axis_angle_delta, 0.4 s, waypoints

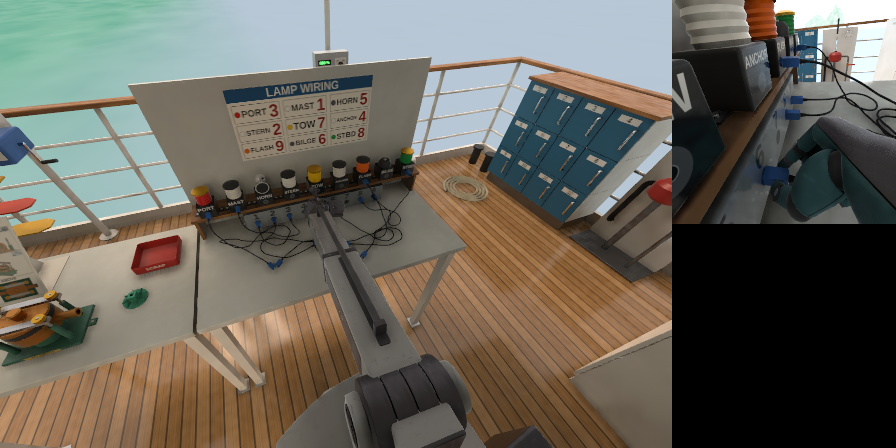R 847 -253 47, 66 -16 -73, -22 -97 1, 0, tips 13 38 121, 16 67 123, 7 32 70, -8 28 65, -17 31 57. Base. Camera 27 135 836, 64 -31 -71, -44 -90 0

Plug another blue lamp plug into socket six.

position: -4.4 -0.1 3.1; rotation: 0.02 0.05 1.00 9.1; gripper: 0.8; thumb: 0.1 -1.2 0.1; index: -0.1 0.8 0.0; middle: 0.0 0.0 0.3; ring: 0.0 0.1 0.6; little: -0.1 0.1 0.4
base: 0.0 -0.1 0.0
